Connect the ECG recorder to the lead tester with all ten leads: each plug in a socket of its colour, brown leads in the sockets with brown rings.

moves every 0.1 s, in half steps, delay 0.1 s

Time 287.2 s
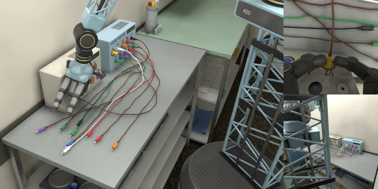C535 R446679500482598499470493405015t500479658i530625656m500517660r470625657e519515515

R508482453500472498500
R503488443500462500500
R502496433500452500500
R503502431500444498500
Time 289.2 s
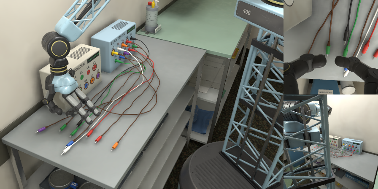C535 R436680471501599486596495472016t500479657i530625657m500518660r470625657e514544529

hold
hold
R502518502
R500538502
R502556500
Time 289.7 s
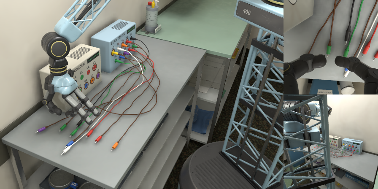C535 R436681471501599487596495472016t500479657i530625657m500518660r470625657e514545529

R498554500
R502548500
R500538500
R500528498
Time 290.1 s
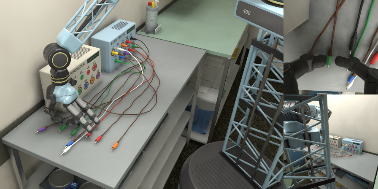C535 R436693471502599487596494472016t500479657i530625657m500518660r470625657e514555527

R500516500
R502510500t500499501
Rt500499502
R502508500
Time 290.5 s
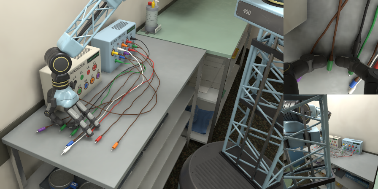C535 R436695471501599487596495472015t500480656i530625657m500518659r470625657e514556526

Rt500498503
Rt500500503m500499501
Rt500503502m500496501
hold
R504508499t500503501m500495500
Rt500503501m500495500
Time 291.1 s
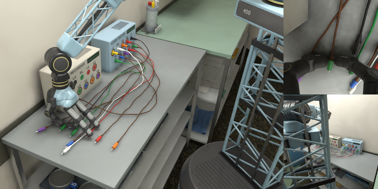C535 R436695471501599487596496472010t500483657i530625657m500516660r470625657e514556526

Rt500498501m500499500
Rt500501500i500497502m500495498r500498502
Rt500502499i500496504r500496503
Rt500502500i500495504r500496504
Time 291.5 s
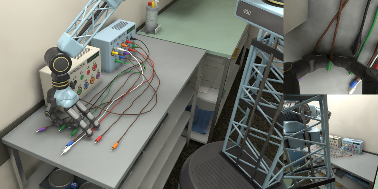C535 R436695471501599487596495472007t500483657i530624657m500513660r470624657e514556526

Rr500496503
Rt500502500i500498501m500495498r500497503
hold
Rt500504499i500501499m500493497r500497502
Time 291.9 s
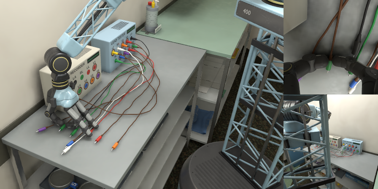C535 R436695471501599487596495472006t500483657i530618662m500512660r470620661e514556526

R502504500500502500500m500493496r500499500
R502500500t500505499m500492496
R502492500t500505498i500501499m500491495r500497502
R502484500t500506498m500490495r500496503
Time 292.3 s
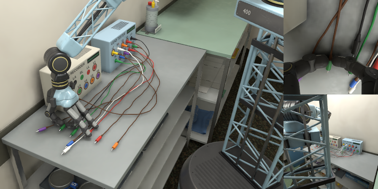C535 R436695471502599487596494471005t500484657i530617663m500512659r470618662e514556526

R500478500i500502499m500490495
R500478500t500507497i500502499m500489494r500495503
R500484500t500508496i500499500m500488494r500494505
Ri500497502m500487493r500493504
